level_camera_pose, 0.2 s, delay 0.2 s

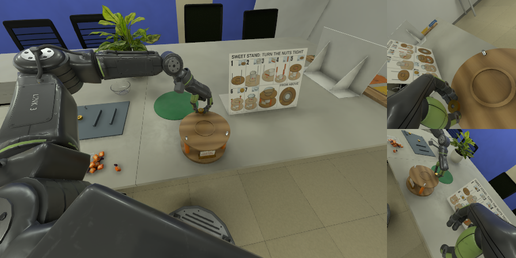R 437 165 190, 1 100 -3, -63 2 77, 36, tips 15 21 125, 23 72 125, 6 73 125, -10 40 66, -22 39 60. L 31 382 424, -1 100 -1, -99 -1 -13, 19, tips 16 -30 124, 24 -64 126, 6 -65 125, -9 -41 57, -21 -40 52. Base. Head 20 50. Camera 510, 0 77 64, 100 0 0
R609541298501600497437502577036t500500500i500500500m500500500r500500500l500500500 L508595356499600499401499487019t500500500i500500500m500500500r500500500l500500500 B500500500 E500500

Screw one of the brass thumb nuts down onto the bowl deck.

R609541298501600497437503577036r500500499 L508596356500600500420500559004t500488496i499508498m500506497r499498499l500498498
